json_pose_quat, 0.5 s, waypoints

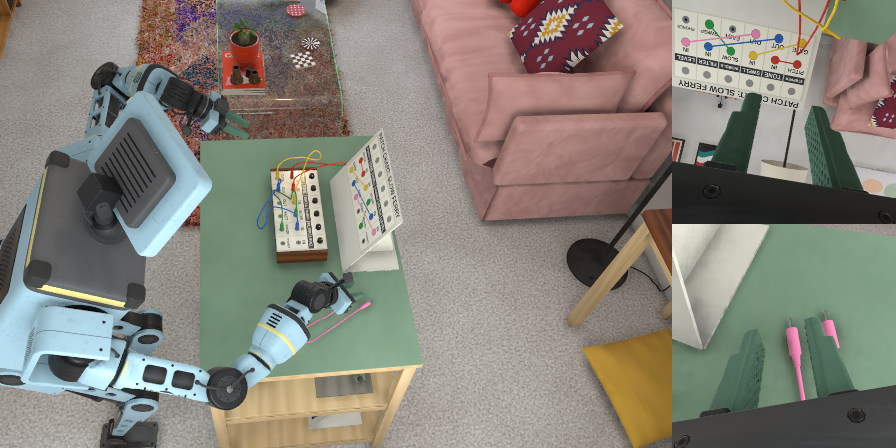R 744 -5 807, 69 40 -61, 50 -87 0, 31. L 458 379 1067, 81 -7 -58, 8 100 0, 34. Base. Camera 458 -878 2350, 14 58 -81, 99 -12 8
{"right": {"position": [0.744, -0.005, 0.807], "rotation": [0.114, -0.867, -0.233, -0.426], "gripper": 0.031}, "left": {"position": [0.458, 0.379, 1.067], "rotation": [0.455, 0.036, 0.889, -0.018], "gripper": 0.034}, "base": [0.000, 0.000, 0.000]}

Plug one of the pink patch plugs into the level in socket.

{"right": {"position": [0.755, -0.003, 0.763], "gripper": 0.023}, "left": {"rotation": [0.455, 0.037, 0.889, -0.018]}}
